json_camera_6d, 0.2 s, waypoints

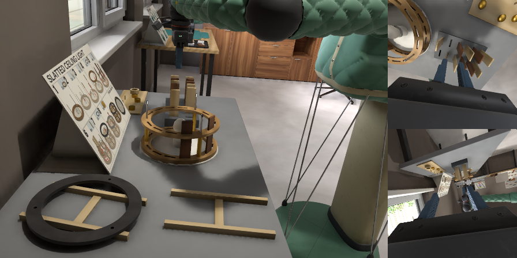R -65 -453 1704, -11 75 -65, 99 10 -6, 66. L -55 -233 1209, -7 91 40, -13 -41 90, 25. Camera 1259, 8 -91 -41
{"right": {"position": [-0.065, -0.453, 1.704], "rotation": [-0.023, 0.657, 0.754, 0.993, 0.101, -0.058], "gripper": 0.066}, "left": {"position": [-0.055, -0.233, 1.209], "rotation": [-0.989, -0.011, -0.149, -0.132, -0.405, 0.905], "gripper": 0.025}}

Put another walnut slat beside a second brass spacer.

{"right": {"position": [-0.065, -0.451, 1.704], "rotation": [-0.023, 0.656, 0.754, 0.993, 0.101, -0.058], "gripper": 0.066}, "left": {"position": [-0.066, -0.212, 1.241], "rotation": [-0.995, -0.039, -0.096, -0.071, -0.412, 0.909], "gripper": 0.025}}
